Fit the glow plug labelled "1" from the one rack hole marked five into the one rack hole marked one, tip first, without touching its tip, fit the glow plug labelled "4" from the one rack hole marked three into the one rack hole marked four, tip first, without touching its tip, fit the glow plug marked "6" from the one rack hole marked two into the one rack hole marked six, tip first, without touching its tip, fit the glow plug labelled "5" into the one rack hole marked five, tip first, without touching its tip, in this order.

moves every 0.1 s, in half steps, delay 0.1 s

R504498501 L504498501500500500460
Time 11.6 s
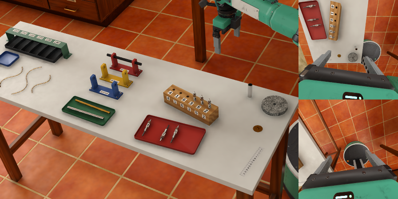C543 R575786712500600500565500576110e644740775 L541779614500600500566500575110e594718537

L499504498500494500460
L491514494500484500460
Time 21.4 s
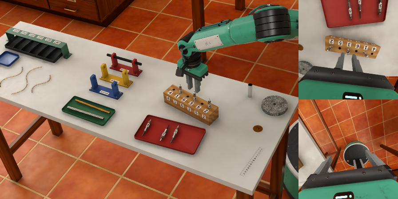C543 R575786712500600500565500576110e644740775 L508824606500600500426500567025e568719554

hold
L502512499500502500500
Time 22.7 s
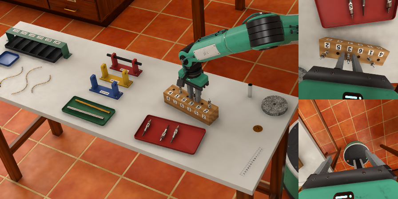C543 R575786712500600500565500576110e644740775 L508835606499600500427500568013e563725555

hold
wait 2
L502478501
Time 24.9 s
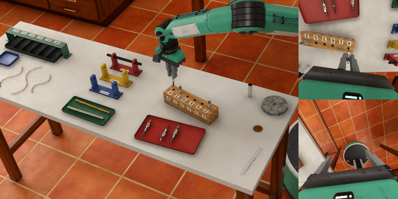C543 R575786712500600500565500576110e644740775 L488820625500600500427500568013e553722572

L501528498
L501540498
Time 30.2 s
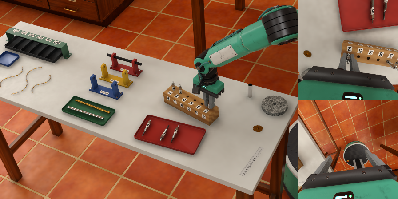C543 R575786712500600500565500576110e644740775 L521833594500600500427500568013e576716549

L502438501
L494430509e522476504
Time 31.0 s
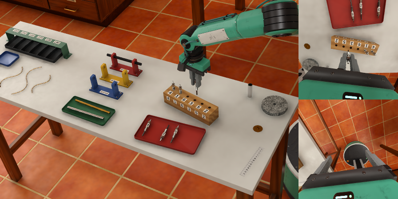C543 R575787712500600500565500576110e643740775 L506816607500600500427500568013e568717557

L479518523
L494512509
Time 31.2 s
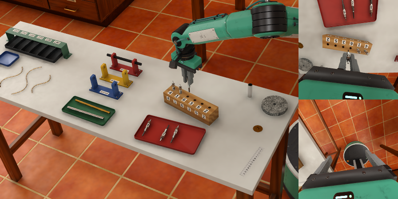C543 R575787712500600500565500576110e644740775 L502818612500600500427500568013e564719558

L501504502
hold
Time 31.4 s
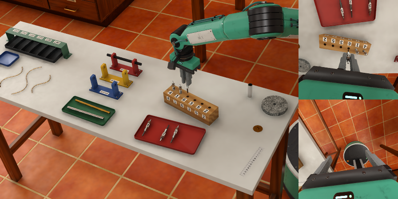C543 R575786712500600500565500576110e644740775 L501820612500600501427499568013e564719559

hold
L502512501
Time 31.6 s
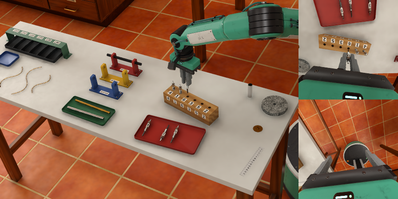C543 R575786712500600500565500576110e644740775 L501820612500600501427499568013e564719559

L500528500498500501500
L500540500
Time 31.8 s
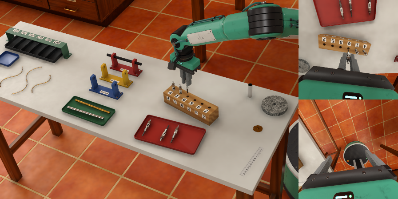C543 R575786712500600500565500576110e644740775 L501822612500600500427499568013e562721559

L502542501
L504540499
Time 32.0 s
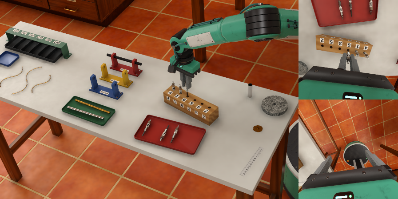C543 R575786712500600500565500576110e644740775 L501827613499600500427500568013e560723560

L504538499
L502532501e480516511
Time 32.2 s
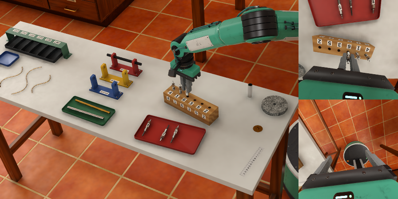C543 R575786712500600500565500576110e644740775 L501831612499600500427500568013e559725560

L502524501
L502510501500500500500
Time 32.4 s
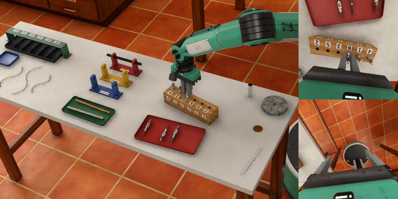C543 R575786712500600500565500576110e644739775 L501835612500600500427500568013e557726561

hold
L502500499
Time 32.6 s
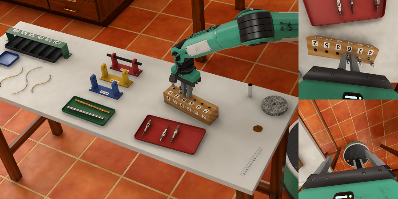C543 R575786712500600500565500576110e644740775 L501836612500600500427500568013e557726561

hold
L502500499500500500512
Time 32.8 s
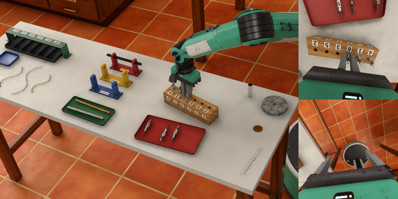C543 R575786712500600500565500576110e644740775 L501836612500600500427500568013e557726561

hold
hold
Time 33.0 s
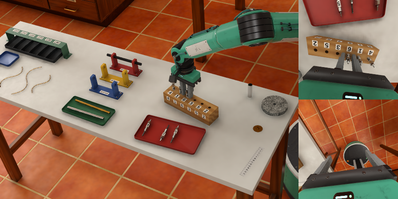C543 R575786712500600500565500576110e644740775 L501836612500600500427500568025e557726561

hold
L504492501
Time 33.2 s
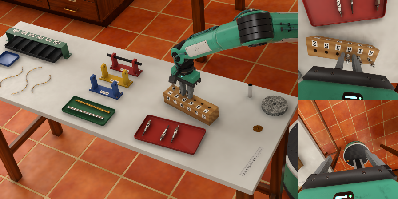C543 R575786712500600500565500576110e644740775 L501836612500600500427500568025e557726561

L504476501
L502456499
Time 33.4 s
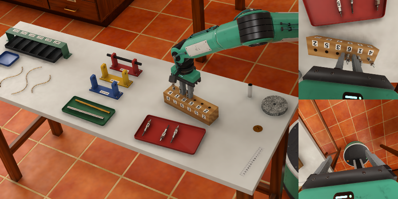C543 R575786712500600500565500576110e644739775 L501834612500600500427500568025e558725561

L501434496
L499422487498496501500
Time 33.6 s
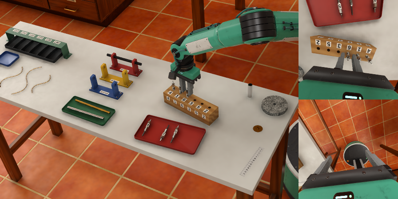C543 R575786712500600500565500576110e644739775 L500828612500600500427500568025e560723560

L485440455495488505500e524472496
L473470424490482506500e518482496
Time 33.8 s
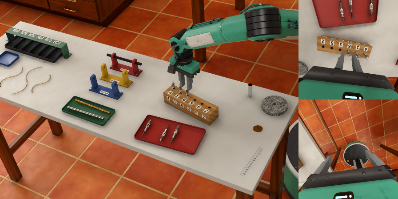C543 R575786712500600500565500576110e644740775 L499821608498600498424500565025e564719559

L463492405488478507500e509492496
L461504398487478509500e502498499
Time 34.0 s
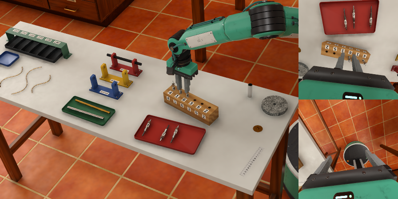C543 R575786712500600500565500576110e644740775 L495820598496600494419501559025e565718558

L463514401487476509500
L468528411485476508500
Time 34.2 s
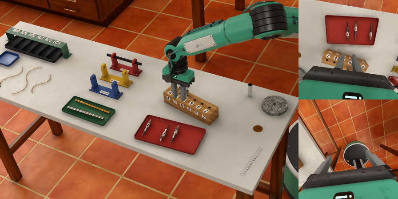C543 R575786712500600500565500576110e644740775 L490822587494599489414500551025e565718557

L479556438485478508500
L489578470487482509500
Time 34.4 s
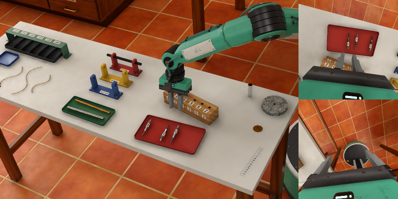C543 R575786712500600500565500576110e644740776 L488827580492598483410500544025e563720559

L498572491492488506500e462528525
L501548498497492505500
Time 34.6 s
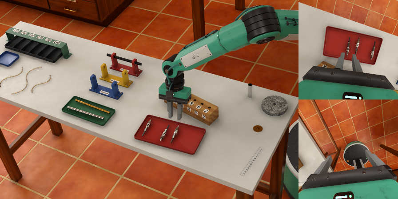C543 R575787712500600500565500576110e644740776 L487836579491598480408500539025e559723561

L502520499
L504504499
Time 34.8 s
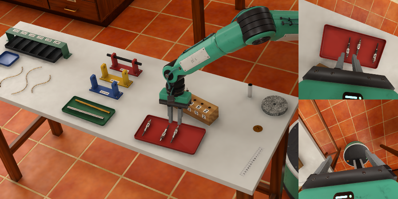C543 R575786712500600500565500576110e644740775 L487839579490597479407499538025e558724562

L504498501500500500500
hold
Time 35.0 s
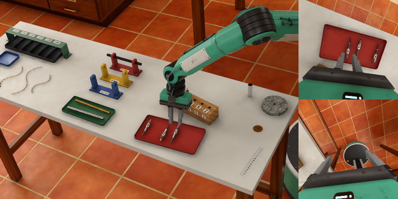C543 R575786712500600500565500576110e644740775 L487839579490597479407499538025e558724562

hold
L504510499
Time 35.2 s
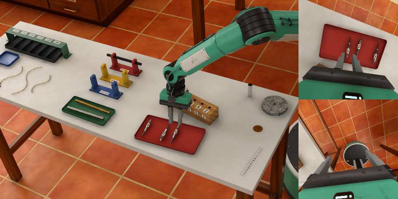C543 R575786712500600500565500576110e644740776 L487839579490597479407499538025e558725562

L504522499
L504532499
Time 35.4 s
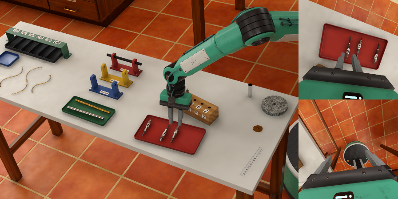C543 R575786712500600500565500576110e644740775 L487842579491597479407499538025e557726562

L502532499
L502528501
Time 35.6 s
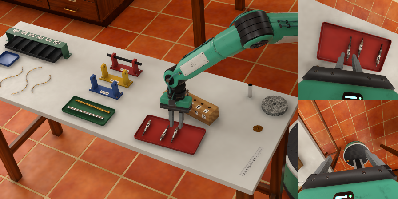C543 R575786712500600500565500576110e644740775 L487846579491597479407499538025e555728562

L504522501
L504512501
